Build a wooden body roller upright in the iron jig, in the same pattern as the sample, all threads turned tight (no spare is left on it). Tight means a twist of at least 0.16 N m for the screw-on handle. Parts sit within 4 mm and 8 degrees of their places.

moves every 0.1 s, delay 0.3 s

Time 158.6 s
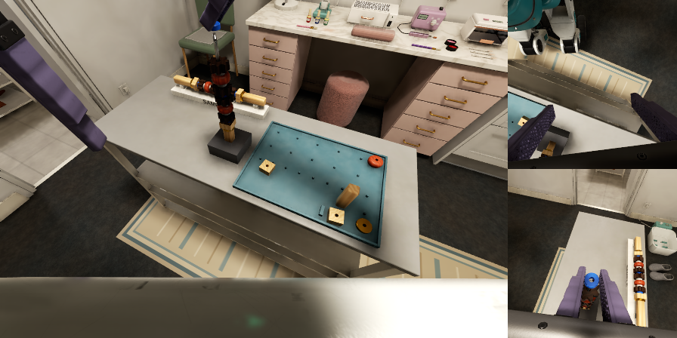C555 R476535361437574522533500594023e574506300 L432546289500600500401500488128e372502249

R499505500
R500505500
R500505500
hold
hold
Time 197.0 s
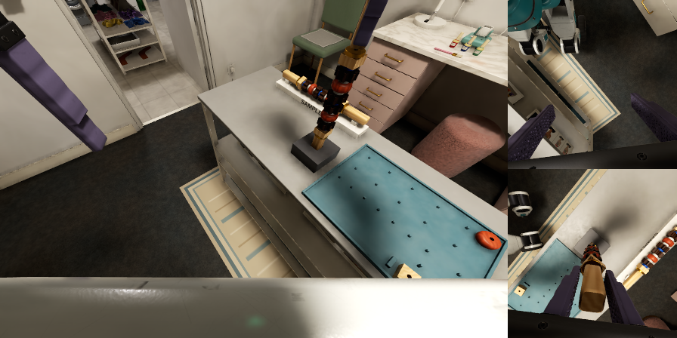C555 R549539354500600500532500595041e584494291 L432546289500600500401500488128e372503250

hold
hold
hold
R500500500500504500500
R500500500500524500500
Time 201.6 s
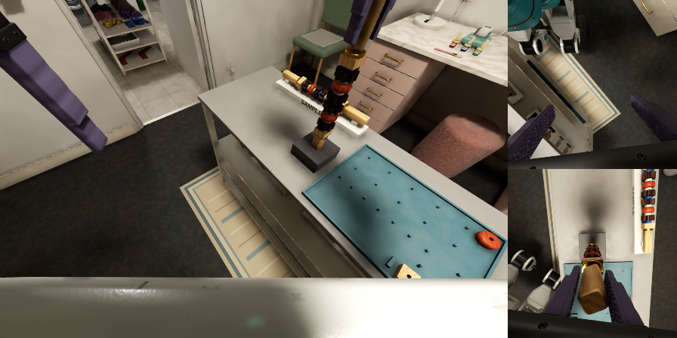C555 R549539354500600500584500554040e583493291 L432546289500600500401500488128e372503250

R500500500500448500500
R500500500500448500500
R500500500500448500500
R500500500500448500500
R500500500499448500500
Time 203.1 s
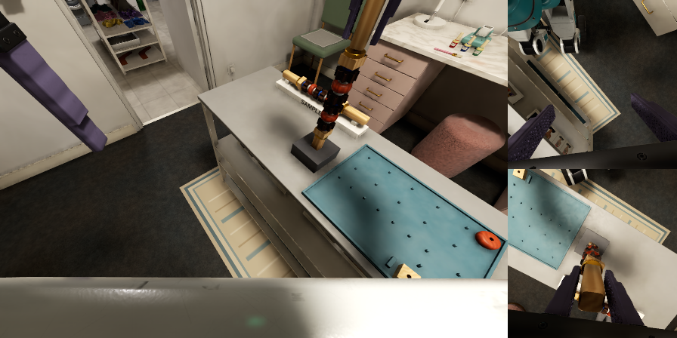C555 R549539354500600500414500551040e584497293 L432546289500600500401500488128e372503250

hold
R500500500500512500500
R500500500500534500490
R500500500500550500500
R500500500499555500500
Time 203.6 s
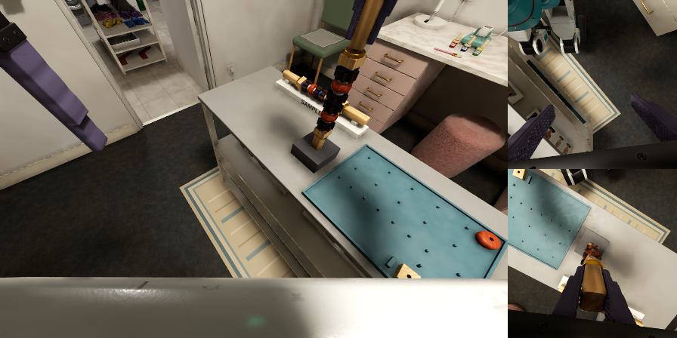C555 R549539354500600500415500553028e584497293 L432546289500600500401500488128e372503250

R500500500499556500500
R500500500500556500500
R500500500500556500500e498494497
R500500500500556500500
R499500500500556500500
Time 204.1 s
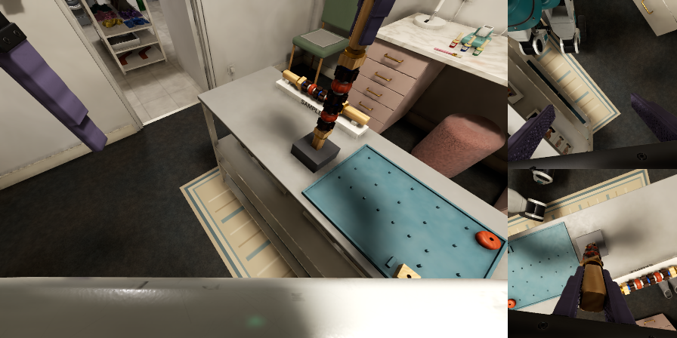C555 R549539354500600500503500600028e584495292 L432546289500600500401500488128e372503250

R499500500500555500500
R500500500500555500500
R500500500500556501500e499493496
R500500500500556501500
R500500500500556500500
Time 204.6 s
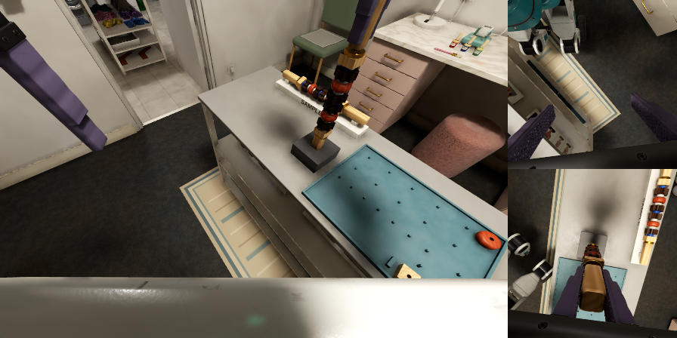C555 R549539354501600500583500556028e583493291 L432546289500600500401500488128e372503250

R499500500500556500500
R500500500500556500500
R500500500500555500500
R500500500500555500500e497493496
R500500500500556500500
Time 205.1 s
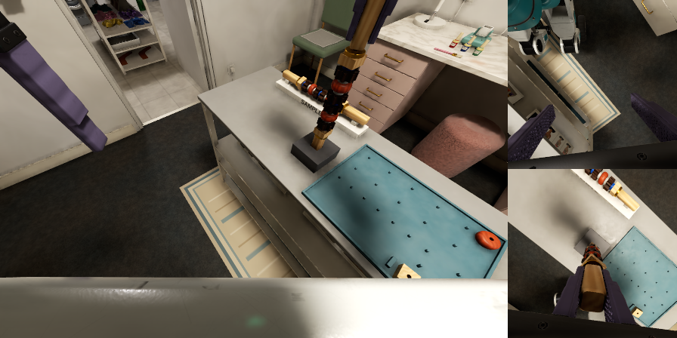C555 R549539354500600500590500456028e582490289 L432546289500600500401500488128e372503250

R500500500501556500500
R500500500501556500500
R500500501500556500500
R500500501500543500500
R500500500500521500500
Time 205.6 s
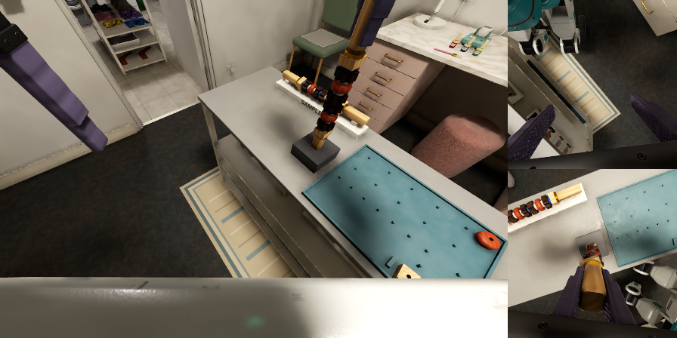C555 R549539354500600500507500400028e580487288 L432546289500600500401500488128e372503250

R500500500
hold
hold
hold
R500500500501500500512
hold
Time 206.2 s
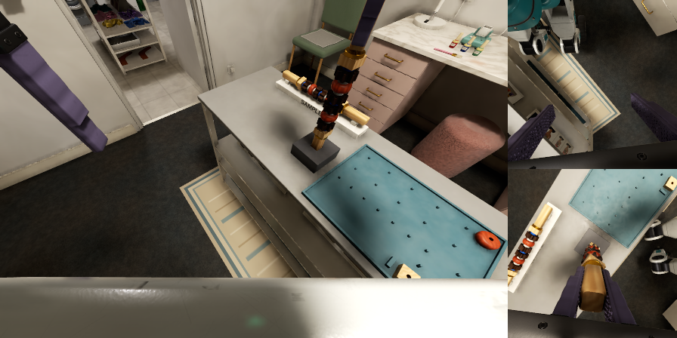C555 R549539354500600500458500409028e579486287 L432546289500600500401500488128e372503250

R500500501500500500500
hold
hold
hold
R500500499500488500500e499498498
R500500500500467500500
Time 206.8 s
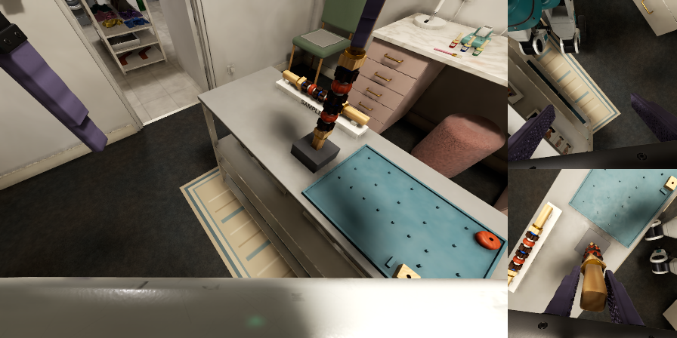C555 R549539354500600500458500409040e579486287 L432546289500600500401500488128e372503250

R500500500500453500500
R501501500500449500500
R501500500500448500500
R500500500500448500500
R500500500500448500500
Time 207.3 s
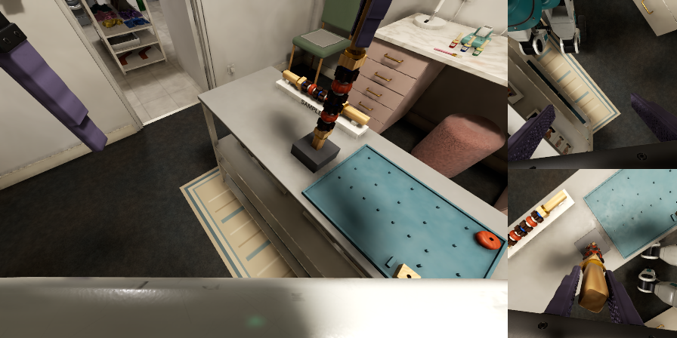C555 R549539354500600500499500400040e579486287 L432546289500600500401500488128e372503250

R500500500500448500500
R500500500500448500500
R500500500500448500500e502503501
R500500500500448500500
R500500500500448500500
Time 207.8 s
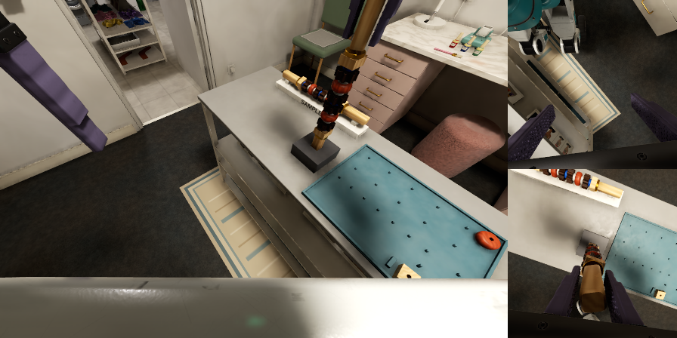C555 R549539354500600500582500443040e582490289 L432546289500600500401500488128e372503250

R500501500500448500500
R500500500500448500500
R500500500500447500500
R500500500500447500500
R500500500500448500500e500502501
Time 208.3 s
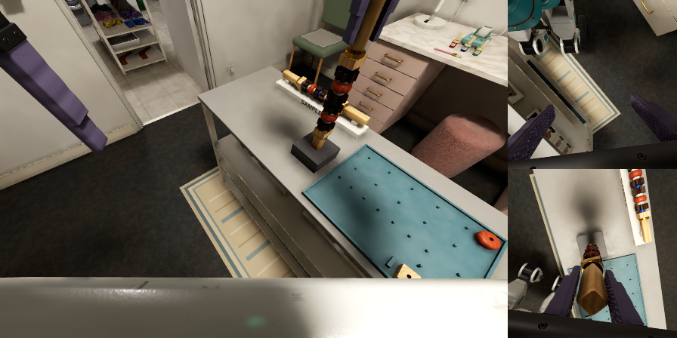C555 R549539354500600500593500537040e583492290 L432546289500600500401500488128e372503250

R500500500499448500500
R499500500500448500500
R499500500500448500500
R500500500500448500500
R500500500500448500500
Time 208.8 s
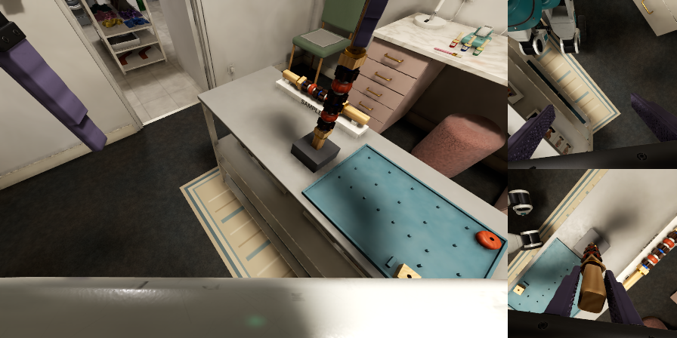C555 R549539354500600500521500598040e583494291 L432546289500600500401500488128e372503250

R501501500500448500500
R500500500500448500500
R500500500500460500500e499499501
R500500500500480499500
hold
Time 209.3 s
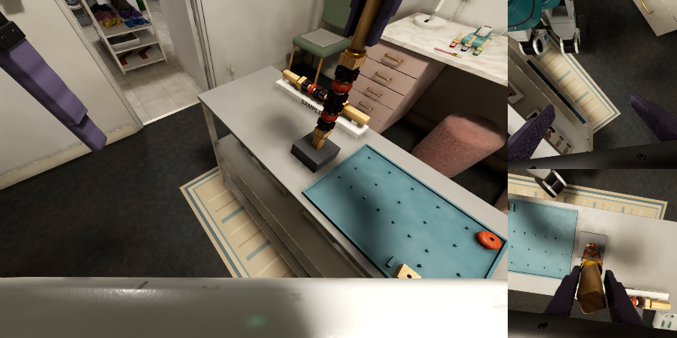C555 R549539354500600500430500572040e584497293 L432546289500600500401500488128e372503250

R500500500500500500500
R500500500500501500482
hold
R500500500500500500500
hold
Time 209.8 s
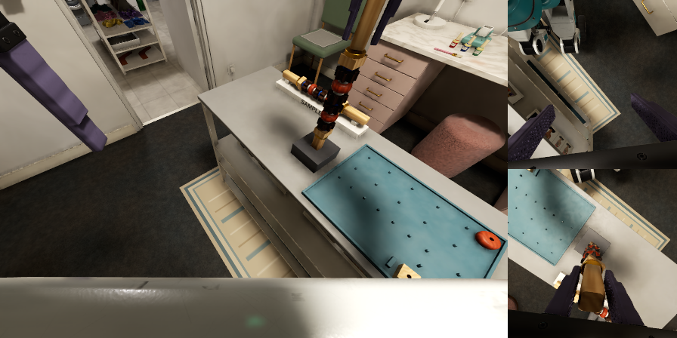C555 R549539354500600500409500541040e584497293 L432546289500600500401500488128e372503250

hold
hold
hold
hold
R500500500500513500490
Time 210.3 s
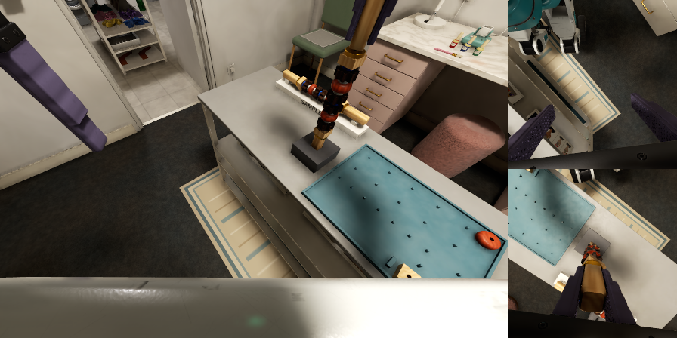C555 R549539354500600500409500541028e584497293 L432546289500600500401500488128e372503250

R500500500500535500500
R500500500500550500500
R500500500500555500500
R500500500500556500500
R499500500500555500500
R500500500500555501500e499494497
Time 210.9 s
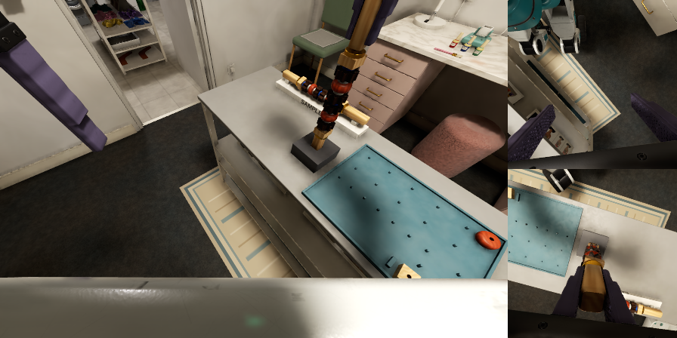C555 R549539354500600500436500577028e584497293 L432546289500600500401500488128e372503250

R500500500500556501500
R500500500500556500500
R499500500500556500500
R499500500500556500500
R500500500500556500500
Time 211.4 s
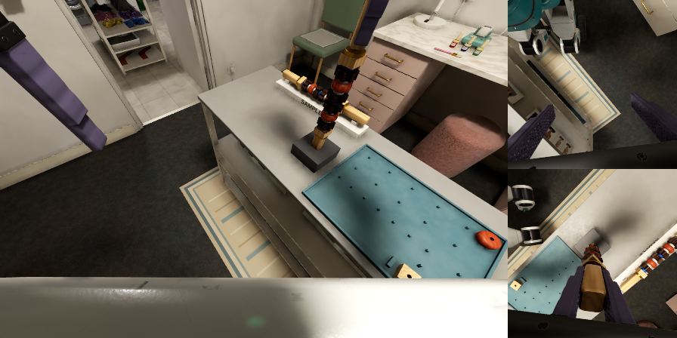C555 R549539354500600500534500594028e584494291 L432546289500600500401500488128e372503250

R500500500500556500500e498493496
R500500500500555500500
R500500500500555500500
R500500500500556500500
R500500500500556500500
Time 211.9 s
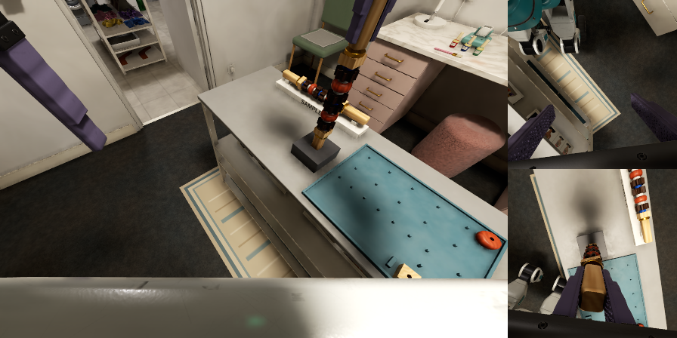C555 R549539354500600500598500517028e583492290 L432546289500600500401500488128e372503250

R500500500500556500500
R500500500500556500500e496492496
R500500500500556500500
R500500500500555500500
R500500500500555500500
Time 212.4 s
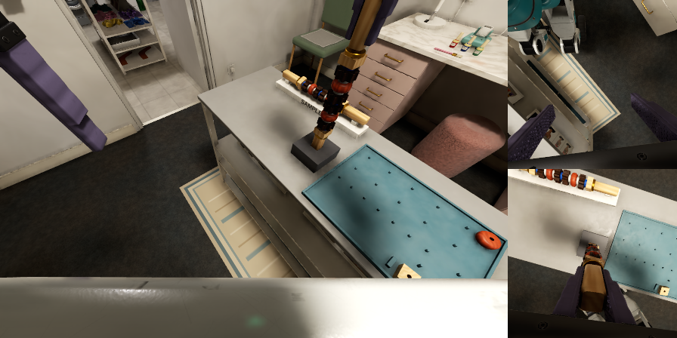C555 R549539354500600500564500424028e581489289 L432546289500600500401500488128e372503250

R500500500500543500500
R500500500500521500500
R500500500500506500500
hold
hold
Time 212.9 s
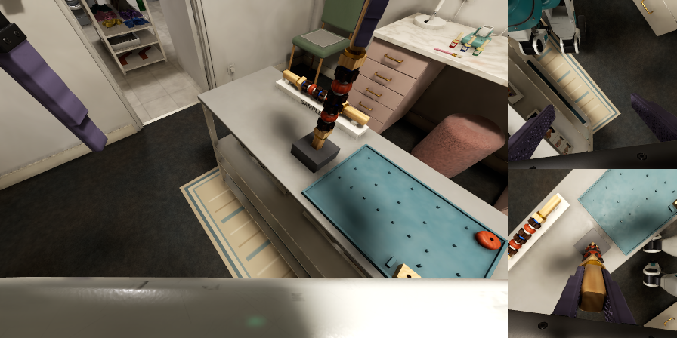C555 R549540354500600500473500404028e580486287 L432546289500600500401500488128e372503250

R500500500500500500512
hold
hold
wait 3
R500500500500488500500
R500500500500467500500
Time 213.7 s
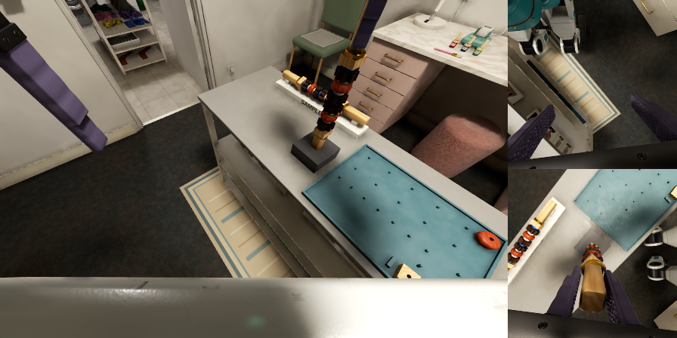C555 R549540354500600500468500405040e579486287 L432546289500600500401500488128e372503250

R500500500500453500500
R500500500500448500500e502503502
R500500500500448500500
R500500500500448500500
R500500501500448500500
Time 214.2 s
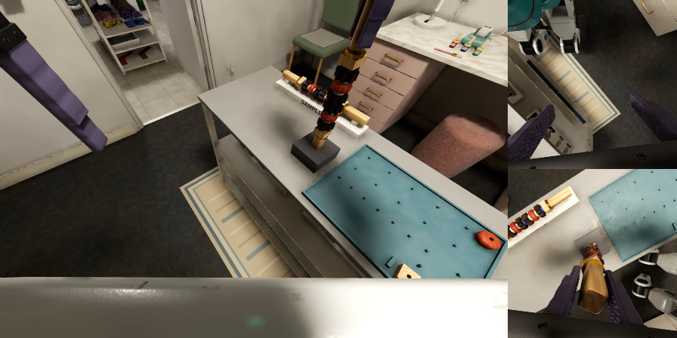C555 R549540354500600500509500400040e580487288 L432546289500600500401500488128e372503250

R500500501500448500500
R500500500500448500500
R500500499500448500500
R500501500500448500500
R500500501500448500500e501503501
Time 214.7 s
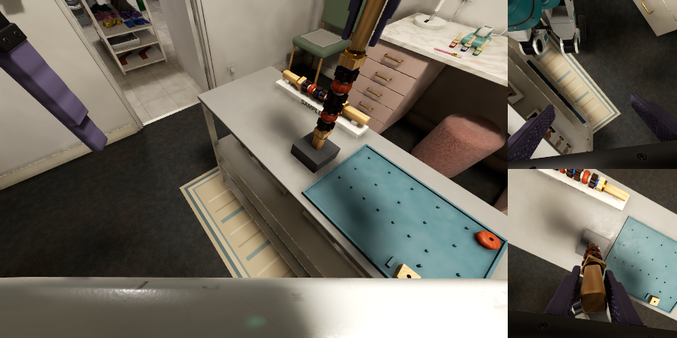C555 R549540354500600500588500452040e582490289 L432546289500600500401500488128e372503250

R500500500500448500500
R500500500500448500500
R500500500500448500500
R500500500500448500500
R500500500500447500500
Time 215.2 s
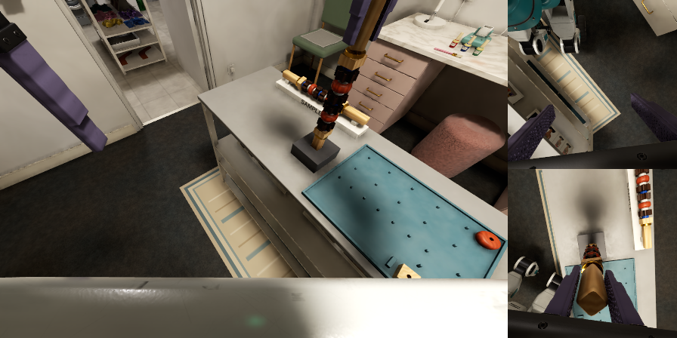C555 R549540354500600500589500546040e583493290 L432546289500600500401500488128e372503250

R500500500499447500500
R500500500499448500500e500503500
R499500500500448500500
R500500500500448500500
R500501500500448500500
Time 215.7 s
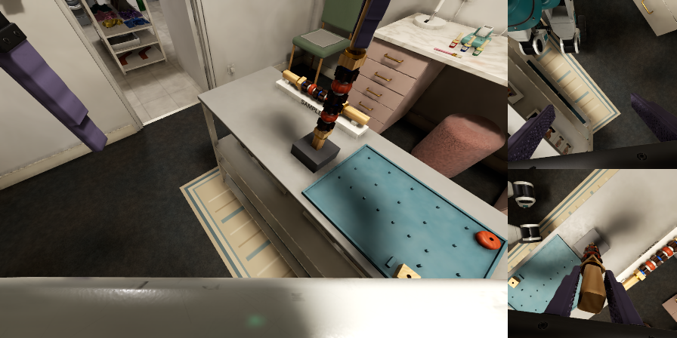C555 R549540354500600500510500599040e584496292 L432546289500600500401500488128e372503250

R500501500500448500500
R500500499500448500500
R500500500500460500500
R500500500500480500500
hold
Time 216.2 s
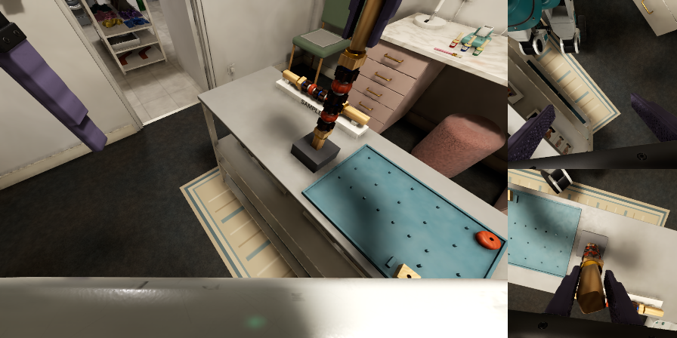C555 R549540354500600500423500564040e584498293 L432546289500600500401500488128e372503250

hold
R500500500500501500482
hold
hold
hold
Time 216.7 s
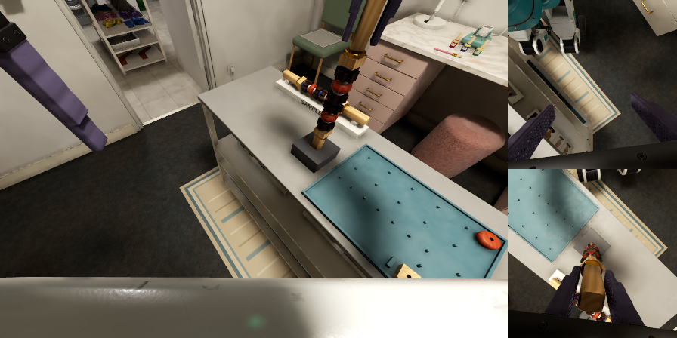C555 R549540354500600500405500531040e585499293 L432546289500600500401500488128e372503250

hold
hold
R500500500500512500500
R500500500500534500500e498494498
R500500500500550500490
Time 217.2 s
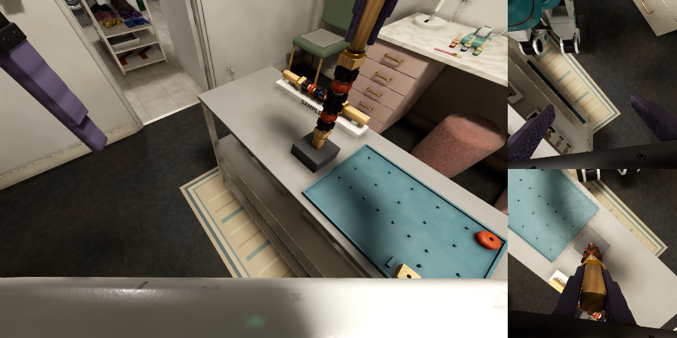C555 R549540354500600500405500532028e585499293 L432546289500600500401500488128e372503250

R500500500500555500500
R500500500500556500500
R500500500500556500500
R500500500500556500500
R500500500500556500500
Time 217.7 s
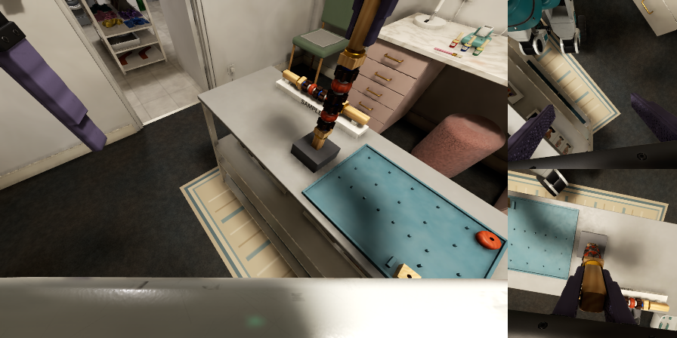C555 R549539354500600500444500583028e584497292 L432546289500600500401500488128e372503250

R500500500500556500500e498493497
R500500500500556501500
R500500500500555501500
R500500500500555500500
R499500500500556500500
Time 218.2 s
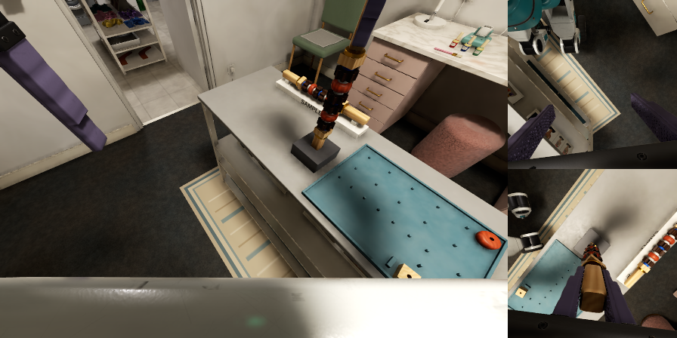C555 R549540354500600500544500590028e584494291 L432546289500600500401500488128e372503250

R499500500500556500500e496493497
R500500500500556501500
R500500500500556501500
R500500500500556500500
R500500500500556500500
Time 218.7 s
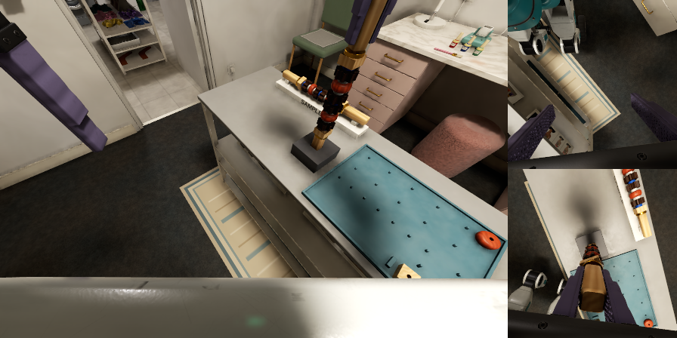C555 R549540354501600500600499507028e583492290 L432546289500600500401500488128e372503250

R500500500500555500500
R500500501500555500500e495492496
R500500500500556500500
R500500500500556500500
R500500500500556500500
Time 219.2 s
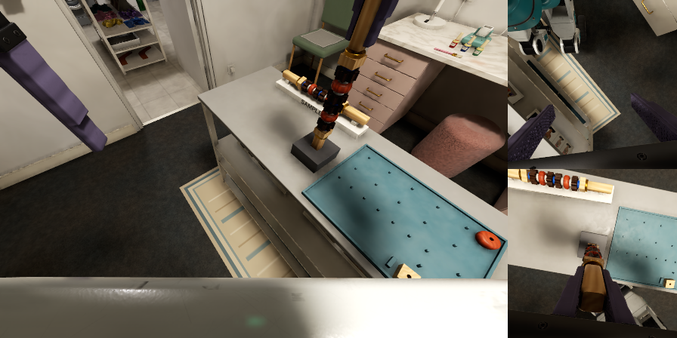C555 R549540354500600500556500417028e582489289 L432546289500600500401500488128e372503250

R500500500500556500500
R500500500500543500500
R500500500500521500500
hold
hold
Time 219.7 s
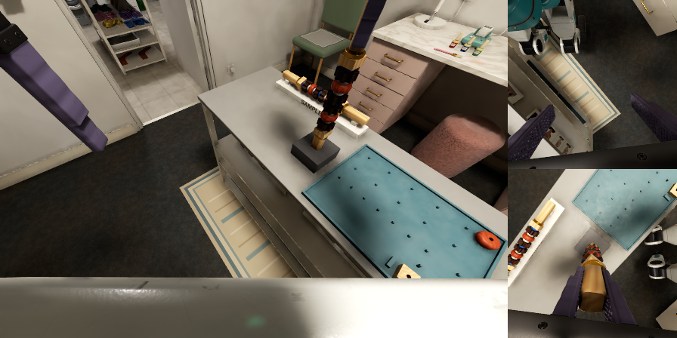C555 R549540354500600500456500410028e579486287 L432546289500600500401500488128e372503250

R500500500500500500512
hold
hold
hold
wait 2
R500500500500496500500
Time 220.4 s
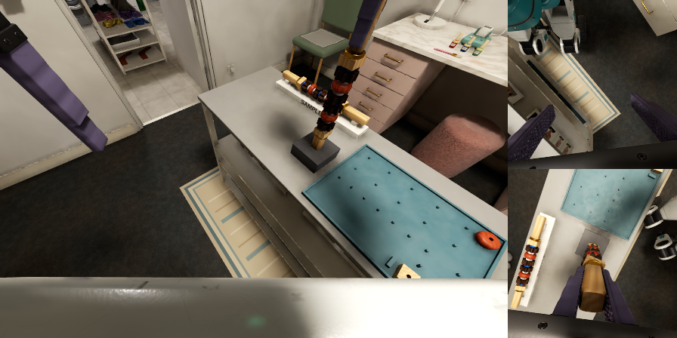C555 R549540354500600500440500420034e579485286 L432546289500600500401500488128e372503250

R500500500500478500500
R500500500500459500500
R500500500500450500500
R500500500500448500500e502504501
R500500500500447500500
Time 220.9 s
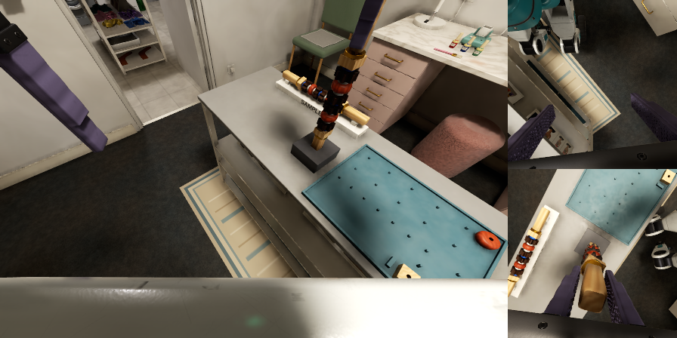C555 R549540354500600500460500408040e579486287 L432546289500600500401500488128e372503250

R500500500501448500500
R500500501501448500500
R500500501500448500500
R500500500500448500500
R500501500500448500500
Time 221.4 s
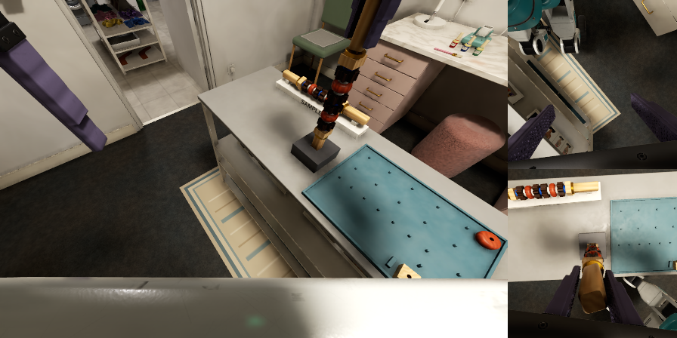C555 R549540354500600500553500415040e581488288 L432546289500600500401500488128e372503250

R500500500500448500500
R500500500500448500500e501502501
R500500500500448500500
R500500500500448500500
R500500500500448500500
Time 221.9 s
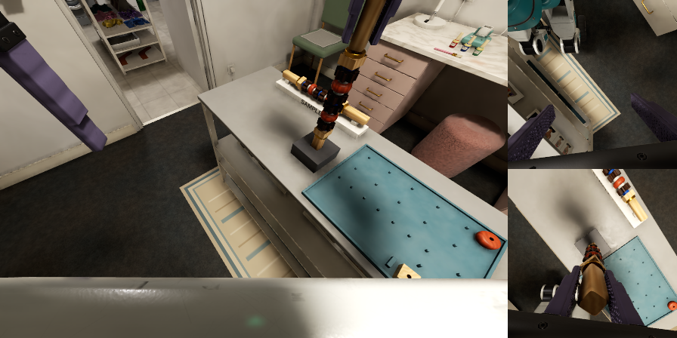C555 R549540354500600500600500497040e583492290 L432546289500600500401500488128e372503250

R500500500500448500500
R500500500500448500500
R500500500500448500500
R500500500500447500500
R500500500500447500500
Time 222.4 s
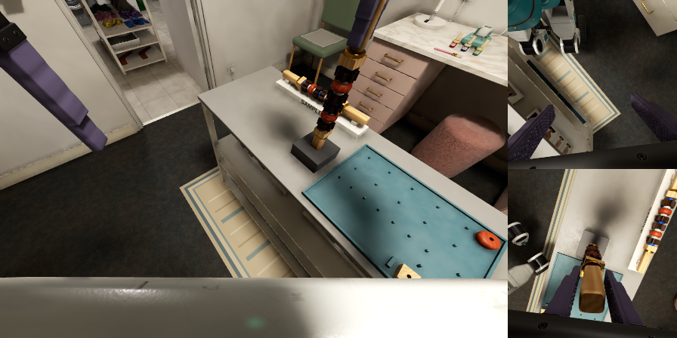C555 R549540354500600500558500582040e584494291 L432546289500600500401500488128e372503250

R500500500500448500500e500501501
R500501500500448500500
R500500500500448500500
R500500500500452500500
R500500500500470500500
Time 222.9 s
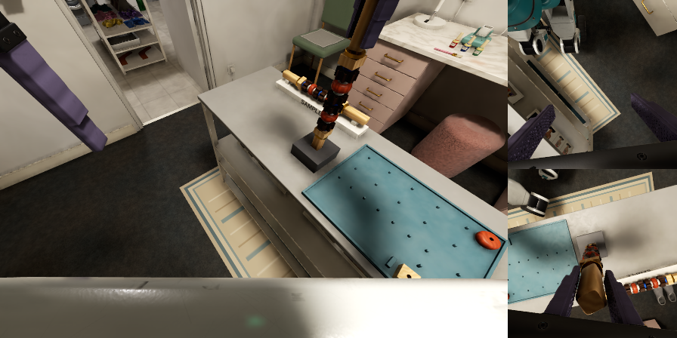C555 R549540354500600500464500593040e584496292 L432546289500600500401500488128e372503250

R500500500500489500500
hold
R500500500500500500495
hold
hold
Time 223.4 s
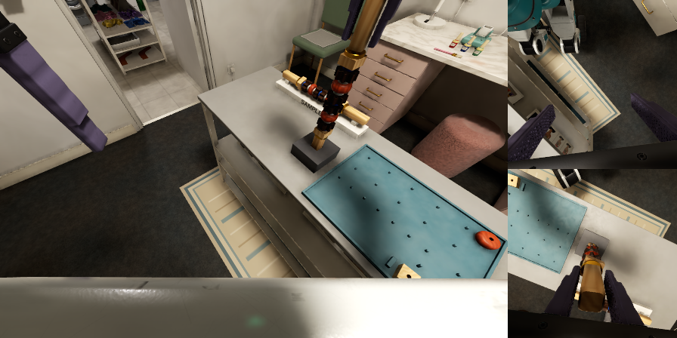C555 R549540354500600500419500559040e585498293 L432546289500600500401500488128e372503250

hold
hold
R500500500500500500495
hold
R500500500500500500495
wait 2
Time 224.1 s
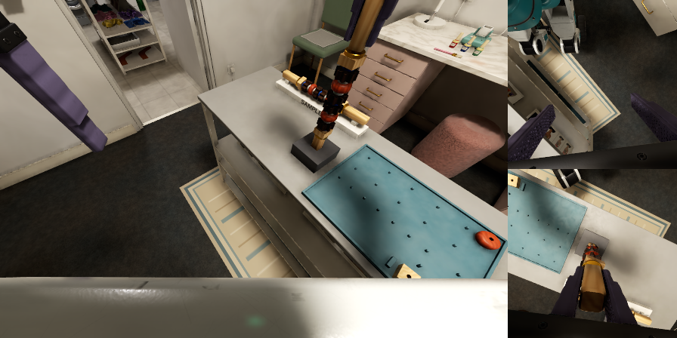C555 R549540354500600500419500559030e585498293 L432546289500600500401500488128e372503250

R500500500500504500500
R500500500500521500495
R500500500500540500500
R500500500500549500500
R500500500500550500500e498494497
